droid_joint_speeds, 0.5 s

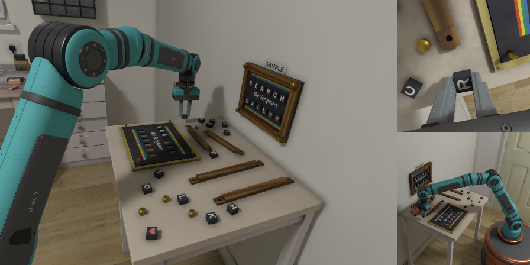R joints -54 27 76 0 76 -42, 571 695 829, 0 0 -100, -99 -10 0, 22. Camera 390 -291 1246, 22 87 -45, 97 -20 9

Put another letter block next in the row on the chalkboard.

[0.05, -0.39, 0.55, 0.00, -0.17, -0.15, 1.00]
